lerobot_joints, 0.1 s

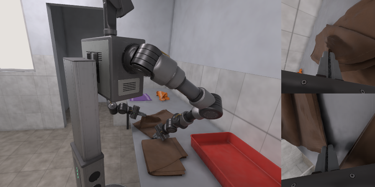R joints 56 29 -121 92 -9 -5 -44, 367 -67 21, -2 65 -76, 2 -76 -65, 3. L joints 28 35 -110 103 64 -28 -46, 429 130 102, 85 -38 -37, -40 -1 -91, 3. Torso joints 918. Base. Camera -292 -658 638, 61 73 -30, 77 -63 4
{"right_j1.pos": 56.4, "right_j2.pos": 28.9, "right_j3.pos": -121.0, "right_j4.pos": 92.4, "right_j5.pos": -9.1, "right_j6.pos": -4.9, "right_j7.pos": -44.0, "right_grip.pos": 2, "left_j1.pos": 27.6, "left_j2.pos": 34.6, "left_j3.pos": -109.8, "left_j4.pos": 102.8, "left_j5.pos": 63.9, "left_j6.pos": -28.4, "left_j7.pos": -45.8, "left_grip.pos": 2, "t1.pos": 917.9, "forward.pos": 0.0, "left.pos": 0.0, "turn_left.pos": 0.0}

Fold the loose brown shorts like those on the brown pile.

{"right_j1.pos": 56.7, "right_j2.pos": 28.6, "right_j3.pos": -120.9, "right_j4.pos": 92.9, "right_j5.pos": -9.9, "right_j6.pos": -5.4, "right_j7.pos": -43.2, "right_grip.pos": 17, "left_j1.pos": 27.6, "left_j2.pos": 34.6, "left_j3.pos": -109.8, "left_j4.pos": 102.9, "left_j5.pos": 63.9, "left_j6.pos": -28.5, "left_j7.pos": -45.8, "left_grip.pos": 2, "t1.pos": 917.8, "forward.pos": -0.1, "left.pos": 0.0, "turn_left.pos": 0.0}
